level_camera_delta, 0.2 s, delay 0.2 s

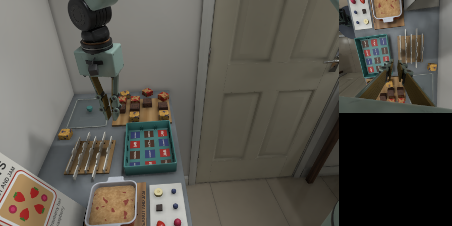R -204 496 674, 3 100 0, -99 3 16, 16. Camera 677, 0 59 81, 100 0 0

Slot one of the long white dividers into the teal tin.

R404516469500479503500
